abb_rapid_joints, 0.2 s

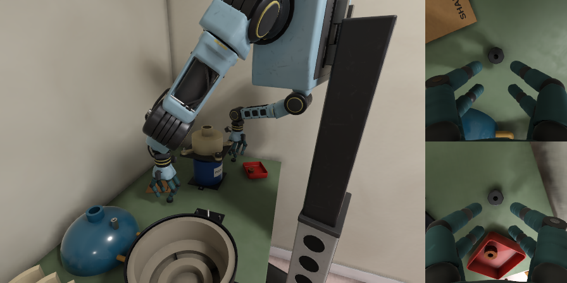R joints 0 8 -1 76 8 -75 101, 386 -284 61, 0 0 -100, -21 -98 0, 36, tips 19 -26 131, 19 26 131, -19 26 131, -19 -25 131. L joints 27 24 -61 64 40 -64 54, 426 183 59, 0 0 -100, -95 -30 0, 35, tips 19 26 131, 19 -26 131, -19 -26 131, -19 26 131. Torso joints 930. Base. Camera -152 631 594, 56 -73 -40, -80 -61 -1
T_ROB_R: MoveAbsJ [-0.3,8.2,-1.2,75.6,8.3,-75.0,101.3], vmax, fine, tool0;
T_ROB_R: g_MoveTo 35.9;
T_ROB_R: Set_thumb [18.6,-26.0,131.2];
T_ROB_R: Set_index [18.6,26.1,131.2];
T_ROB_R: Set_middle [-18.6,25.7,130.9];
T_ROB_R: Set_ring [-18.6,-25.5,130.7];
T_ROB_L: MoveAbsJ [27.3,24.3,-60.9,64.2,40.0,-63.7,54.3], vmax, fine, tool0;
T_ROB_L: g_MoveTo 35.5;
T_ROB_L: Set_thumb [19.0,26.0,131.4];
T_ROB_L: Set_index [18.6,-25.7,130.9];
T_ROB_L: Set_middle [-18.6,-25.9,130.8];
T_ROB_L: Set_ring [-18.6,25.7,131.1];
Set_torso [929.6];
Set_base [0.0,0.0,0.0];

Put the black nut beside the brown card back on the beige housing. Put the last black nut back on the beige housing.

T_ROB_R: MoveAbsJ [1.3,8.1,-1.7,69.9,8.4,-71.0,99.6], vmax, fine, tool0;
T_ROB_R: g_MoveTo 35.8;
T_ROB_R: Set_thumb [18.5,-26.1,131.2];
T_ROB_R: Set_index [18.6,26.2,131.2];
T_ROB_R: Set_ring [-18.6,-25.0,130.8];
T_ROB_L: MoveAbsJ [27.6,21.3,-61.1,57.8,40.0,-60.5,52.3], vmax, fine, tool0;
T_ROB_L: Set_thumb [19.0,26.1,131.4];
T_ROB_L: Set_index [18.6,-25.9,130.9];
T_ROB_L: Set_middle [-18.6,-25.6,130.8];
T_ROB_L: Set_ring [-18.6,25.5,131.1];
Set_base [0.1,0.0,0.0];
